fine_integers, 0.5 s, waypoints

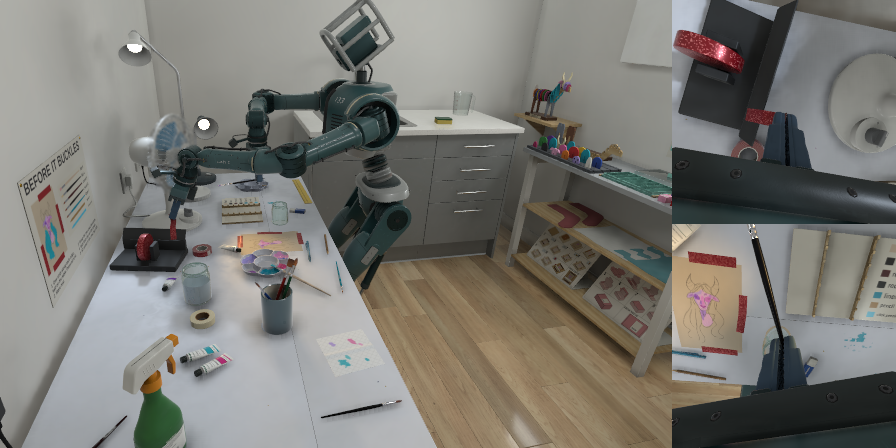R 408 46 178, 0 0 -100, 31 -95 0, 3. L 690 212 124, 36 -13 -92, -13 -99 9, 1. Base. Camera 499 1554 685, -22 -88 -42, -97 23 3
40777,4603,17782,-31002,-4904,20,327,69007,21224,12433,29690,-1628,5666,146,0,0,0

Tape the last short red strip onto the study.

40764,4605,17788,-31002,-4897,17,0,69597,24763,13538,29687,-1606,5662,0,-8,18,1
